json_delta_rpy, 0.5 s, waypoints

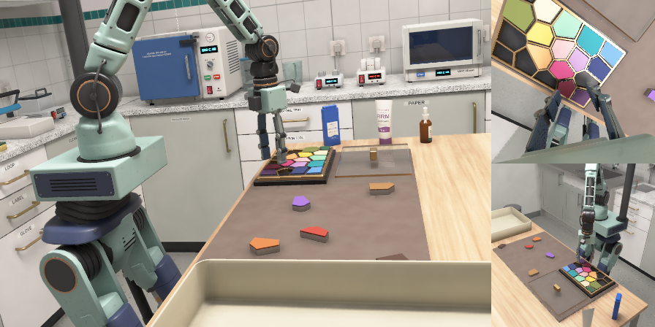R 368 251 80, 0 0 -100, 74 -67 0, 61. Base. Camera 683 -1064 447, -28 92 -27, 96 25 -12

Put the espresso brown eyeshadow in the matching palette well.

{"arm": {"position": {"x": 95.3, "y": -155.2, "z": 4.7}, "rotation": {"roll": -0.1, "pitch": -0.4, "yaw": -30.6}}}
